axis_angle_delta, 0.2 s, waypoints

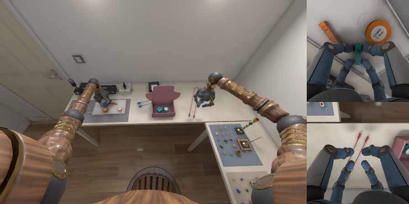R 697 -351 185, 0 0 -100, 63 78 0, 35, tips 0 -28 179, 27 0 179, 0 27 179, -27 0 179. L 755 552 22, 0 0 -100, -99 -11 0, 45, tips 0 32 179, 32 0 179, 0 -32 179, -32 0 179. Base. Camera 113 6 944, 60 5 -80, 8 -100 0

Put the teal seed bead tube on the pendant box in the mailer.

right position: 0.0 0.0 0.0; gripper: 3.5; thumb: 0.0 -0.1 0.1; index: 0.0 0.0 0.0; middle: 0.0 0.0 0.0; ring: 0.0 0.0 0.0
left position: 0.0 0.0 -0.1; gripper: 4.4; thumb: 0.0 -0.2 0.0; index: -0.1 0.0 0.0; middle: 0.0 0.1 0.0; ring: 0.1 0.0 0.0
base: 0.0 0.0 0.0
